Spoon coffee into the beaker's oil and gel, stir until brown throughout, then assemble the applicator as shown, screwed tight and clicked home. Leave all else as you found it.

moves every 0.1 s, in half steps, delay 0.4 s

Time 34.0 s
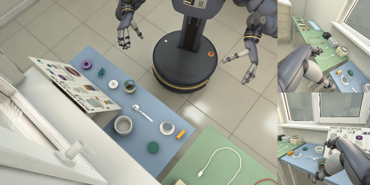C565 R481731423539565435445460427096t515488623i521606624m504606625r487607622l472604602e459778512 L587717370428553455446499584096t515512623i521394624m504394625r487393622l472396602e677731423

hold
R500496500 L500496500
R500490500e500490500 L500490500e500490500
R500480500e501478502 L500478500e501478502
R500470500e501468504 L501468502e501466502
R501460502e500460500 L501460502e500460500
R500452500e496454495 L500452500e497458497
R500446500e494450490 L500448500e496456495
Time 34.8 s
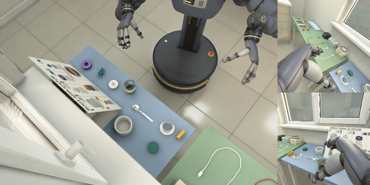C565 R481729423539565435445460427096t515488623i521606624m504606625r487607622l472604602e459778512 L586715370428553455446499584096t515512623i521394624m504394625r487393622l472396602e676730423

R500452500e496454495 L500452500e497458497
R500458500e500458500 L500458500e500458500
R500460500e501460502 L500460500e500458500
R500458500e500460500 L500458500e500458500
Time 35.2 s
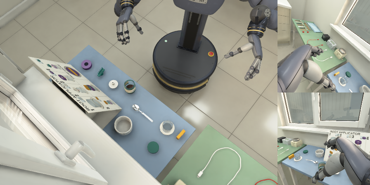C565 R481720423539565435445460427096t515488623i521606624m504606625r487607622l472604602e458769512 L587705370428553455446499584096t515512623i521394624m504394625r487393622l472396602e676722422

R500460500e501460502 L500460500e500460500
R500458500e501460502 L500458500e500458500
R501456502e500458500 L498456501e500456500
R501456502e499458498 L498456501e500456500
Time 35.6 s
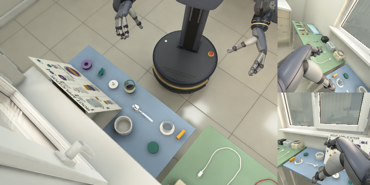C565 R481711423539565435445460427096t515488623i521606624m504606625r487607622l472604602e458759511 L587696370428553455446499584096t515512623i521394624m504394625r487393622l472396602e676713422

R500460500e500460500 L500460500e500460500
R500460500e500460500 L500460500e500462500
R500462500e501462502 L500462500e501460502
R500460500e501462502 L501460502e501460502
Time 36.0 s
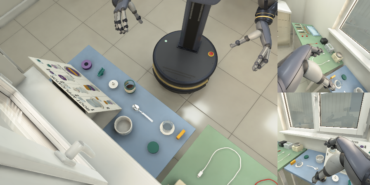C565 R481702423539565435445460427096t515488623i521606624m504606625r487607622l472604602e458750511 L587688370428553455446499584096t515512623i521394624m504394625r487393622l472396602e676704422

R498458501e500458500 L501458502e500460500
R500460500e501460502 L500460500e500460500
R500460500e500460500 L500460500e500458500
R500462500e503462501 L500462500e501460502
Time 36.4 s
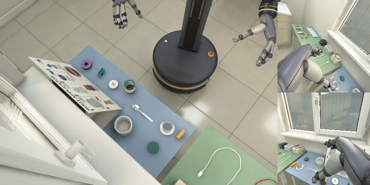C565 R481693423539565435445460427096t515488623i521606624m504606625r487607622l472604602e458742511 L586678370428553455446499584096t515512623i521394624m504394625r487393622l472396602e676695422

R500460500e501460502 L500460500e501460502
R500462500e501462504 L500462500e501460502
R500470500e506466509 L500470500e504460505
R500482500e507478508 L500482500e504472505
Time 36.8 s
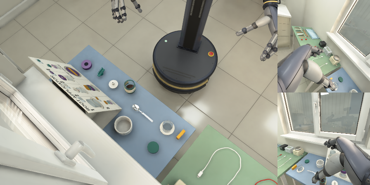C565 R481684423539565435445460427096t515488623i521606624m504606625r487607622l472604602e458733511 L587669370428553455446499584096t515512623i521394624m504394625r487393622l472396602e676686422

R501492502
hold
L500498500
L500496500
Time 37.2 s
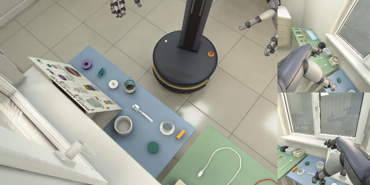C565 R481677423539565435445460427096t515488623i521606624m504606625r487607622l472604602e458725512 L586662370428553455446499584096t515512623i521394624m504394625r487393622l472396602e676678423

R500498500
hold
B505500501
B515500502
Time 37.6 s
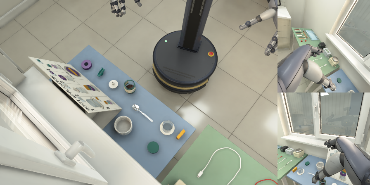C565 R481676423539565435445460427096t515488623i521606624m504606625r487607622l472604602e459724512 L587662370428553455446499584096t515512623i521394624m504394625r487393622l472396602e677677423

B528500503
B539500505
B548500506
B556500507
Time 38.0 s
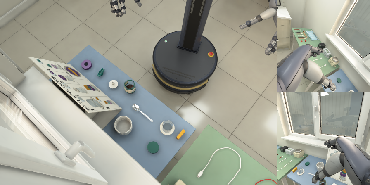C565 R481676423539565435445459427096t515488623i521606624m504606625r487607622l472604602e459724512 L587661370428553454446499584096t515512623i521394624m504394625r487393622l472396602e676676422

B562500508
B565501509
B565501509
B564501507
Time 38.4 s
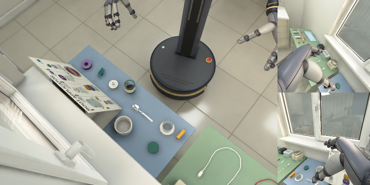C565 R476676404540565436446460426096t515488623i521606624m504606625r487607622l472604602e453724496 L582662353429553454445499583096t515512623i521394624m504394625r487393622l472396602e672676409

B561500506
B555500506
B547500506
B537500505
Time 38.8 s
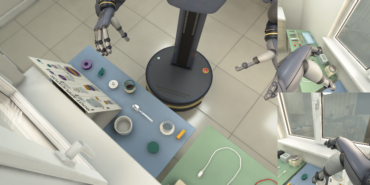C565 R469676375541565437448460424096t515488623i521606624m504606625r487607622l472604602e444724467 L576662327430553452443499582096t515512623i521394624m504394625r487393622l472396602e665676386

B526500503
B514500502
hold
hold
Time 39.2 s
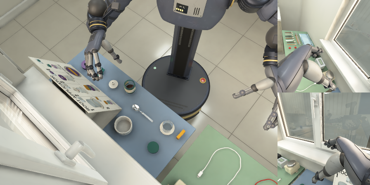C565 R463677352543565438450460424096t515488623i521606624m504606625r487607622l472604602e436724443 L571662305431553451441499581096t515512623i521394624m504394625r487393622l472396602e658676366

hold
hold
hold
hold
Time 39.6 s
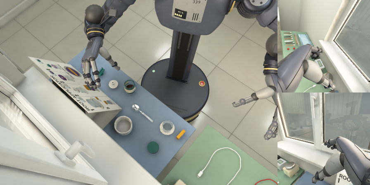C565 R462676347543565438450460423096t515488623i521606624m504606625r487607622l472604602e434724435 L570662301431553450441499581096t515512623i521394624m504394625r487393622l472396602e657676359

hold
hold
hold
Li501500500r500508501l500501501
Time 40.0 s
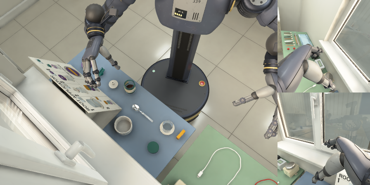C565 R462676347543565438450460423096t515488623i521606624m504606625r487607622l472604602e434724435 L570662301431553450441499581096t515512623i521394624m504394625r487393622l472396602e657676360

Li502500500m501500500r500538496l502520507
Lm502500500r502563471l505552498
Li502500500r502554450l507563471
Lr502528451l505542452
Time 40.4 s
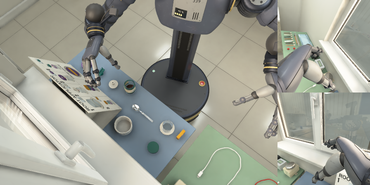C565 R462676348543565438450460423096t515488623i521606624m504606625r487607622l472604602e434724435 L570662301431553450441499581096t515512623i521394624m504394625r487393622l472396602e657676359

Lr501505472
Ll500500482
Lr500500497
Ll501500498
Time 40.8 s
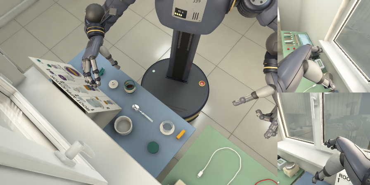C565 R462676348543565438450460423096t515488623i521606624m504606625r487607622l472604602e434724435 L570662301431553450441499581096t515512623i523395624m506394625r489459584l478457590e657676359

Ri501500500r500492501l500499501 Lr500500499
Ri502500500m501500500r500462496l502480507
Rm502500500r502437471l505448498
Ri502500500m502500500r502446450l507437471
Rr502472451l505458452
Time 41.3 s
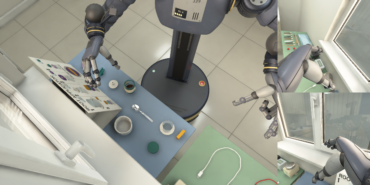C565 R462676348543565438450460423096t515488623i521606624m504606625r487607622l472604602e434724435 L570662301431553450441499581096t515512623i524395624m506394625r490460567l478461561e657676359

Rr501495472
Rl500500482
Rr500501497
R501500497499492503500t500505501i500496501m500495500r500500498l501500498 L496508500507500506500t500495501i500508501m500505500
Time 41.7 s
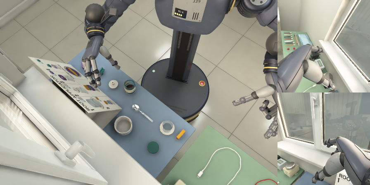C565 R462676348543565438450460423096t515488623i523605624m506606625r489545595l477553600e434724435 L570662301431553450441499581096t515512623i524395624m506394625r490460566l479461560e657676359

R501500493496478510500r500500499 L485524500519502514500
R500508485494464517500t500508501i500493501m500490500 L470554501531502522500t500489501i500514501m500512500
R501518476492452523500t500507500i500494500m500495500 L457588500539502527500t500486500i500511500m500512500
R504526468490446523500t500506500i500490500m500490500 L451610501542502528500t500487500i500511500m500512500
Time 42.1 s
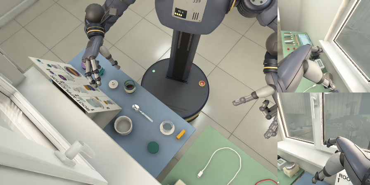C565 R462676348543565438450460423096t515488623i524605624m506606625r490540567l478539561e434724435 L570662301431553450441499581096t515512623i524395624m506394625r490460566l479461560e657676359

R508532467488446524500t500505500i500496500m500495500e492490486 L449616501540504529500t500488500i500510500m500512500
R511540468488446524500t500506500i500495500m500495500e498492473 L451618502537504528500t500486500i500511500m500512500e489548511
R514544471489446526500t500506500i500496500m500495500e502492462 L451618502536502526500i500510500m500512500e486550512
R514546475489446526500t500506500i500490500e504490455 L451618502536502526500t500489500i500512500m500512500e481554512
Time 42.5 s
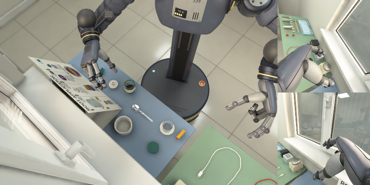C565 R463678345549569447475452416086t515496624i524598626m506597625r490540566l479539560e431721438 L564673302423551462444474579079t515501624i524409626m506405625r490460566l479461560e654681358

R514550477491444525500t500506500i500496500m500495500e506488450 L450620505536502526500t500491500i500506500m500511500e477558513
R518554480491444525500t500506500i500495500m500490500 L452620504536502524500t500491500i500506500m500510500e474558515
R519556484489446526500t500505500i500495500m500495500 L453620502536502524500t500497500i500505500m500505500e469558515
R523558488489446526500t500510500i500490500m500490500 L454620503536502526500t500497500m500503500e467558515
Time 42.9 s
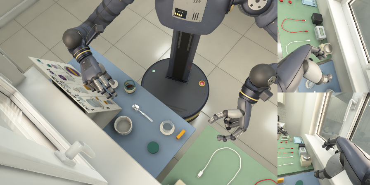C565 R465687339554575463520445418073t515503624i524591626m506591625r490540566l479539560e429719433 L553698303412542477454442567049t515485624i524422626m506420625r490460566l479461560e651693360

R524560495489446526500t500511499i500495499m500496499r500500499l500500499 L455620505536502526500i500502499m500502499
R526562500489446526500t500502500i500498500m500497500r501500500 L460608503534502525500t501489497i499505498m500506498r500500498l500500498
R527566504492446527500t500503500i500495500m500495500r501500500 L472586500531502522500t500498500i500502500m500501500r500500499l500500499
R530570510492446527500t500507500i500491500m500491500r500500501 L484554502521502515500t500493498i499505499m500503499r500500498l500500498
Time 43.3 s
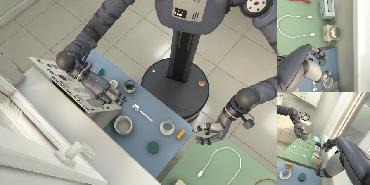C565 R468699335552583479560448439058t515510624i524583626m506582625r490540566l479539560e431716422 L542723304405530489469418549029t515475624i524431626m506432625r490460566l479461560e646705363

R531572513489446526500i499496499m500496499r499500499 L494522502t499505501i500497501m500498501r500500501l500500501
R532576520489444526500t501520496i499492498m500492497r499500497l500500498 Lt499503501i500498501m500498501
R533580523491444525500t500502500i500496500m500496500r499500500l500500501e507490480 Li501497501
R535586527491446525500t500500501i501498501m500497501r500500501l500500501e502488484
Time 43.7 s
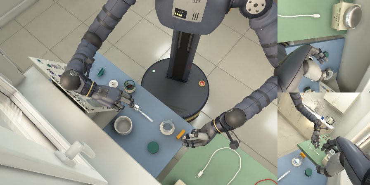C565 R474713335540591492587459473046t515517624i524577625m506577625r491540566l479539559e434714412 L533746305401513496486404526018t516469623i523436624m506436624r490460565l479461559e638716366

R534592530491446525500t499495502i501499501m500499502e502490488
R534600531491446525500t501508498i499497499m500497499r500500499l500500499e511500489
R532606532491448525500t502524492i498488497m500489496r500500497l501500497 L500500500
R530612531490452523500t500503500i500499500m500498500r500501500l501500500
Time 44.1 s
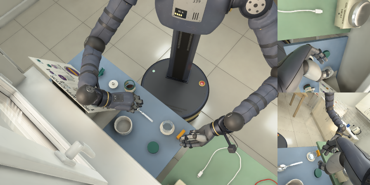C565 R480730339524597499596476515021t516532622i523568624m506568623r490540564l479539558e437713406 L532748305401510497489403522024t515473624i523434626m506434625r490460566l478461560e637718367

R525614524491456521500t500505499i500497500m500496500r500501499l501500499
R518604517493464516500t499485505i501506502m500506503r500500502l500500502
R511584511496474510500
R505556507497486508500t499490502
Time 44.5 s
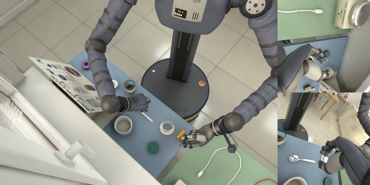C565 R487751345506600498585496553013t516536622i523564624m506563624r490540565l478539558e440713403 L532748305401511497489403522024t515473625i524434625m506434625r490460566l478461560e637718367

R501524502497494503500
hold
hold
hold
